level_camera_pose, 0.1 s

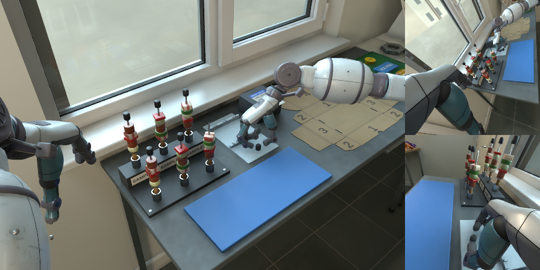R 161 758 881, 7 94 -33, -98 0 -20, 18, tips 24 31 134, 26 84 135, 9 54 93. L -257 459 445, 0 100 0, -15 0 -99, 119, tips 22 14 152, 30 -130 154, 6 -130 154. Base. Camera 1576, -2 62 78, 100 3 0
R540690470507594467402500480018t500500500i500500500m500500500 L436615361500600500485500401119t500500500i500500500m500500500 B500500500

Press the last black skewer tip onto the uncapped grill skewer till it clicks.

R540692470507594467402500480014t500502500i500495500
